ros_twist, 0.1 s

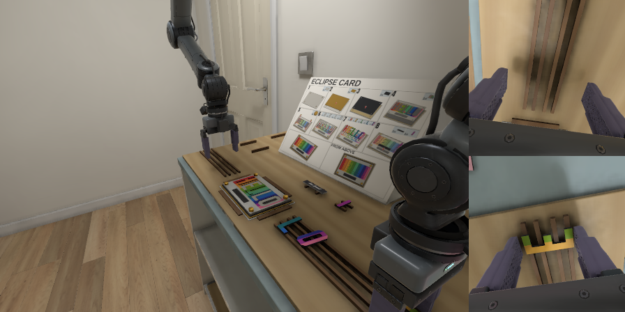R -57 -398 33, 0 0 -100, -98 17 0, 66. L 44 187 72, 0 0 -100, 99 -17 0, 94. Base. Camera -324 -443 348, 51 77 -38, 81 -58 -8

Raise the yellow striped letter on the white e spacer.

right_twist: {linear: {x: 0.001, y: -0.002, z: -0.009}, angular: {x: 0.00, y: 0.00, z: 0.00}}
right_gripper: {position: 0.026}
left_twist: {linear: {x: 0.000, y: 0.000, z: 0.000}, angular: {x: 0.00, y: 0.00, z: 0.00}}
left_gripper: {position: 0.094}
cmd_vel: {linear: {x: 0.000, y: 0.000}, angular: {z: 0.00}}
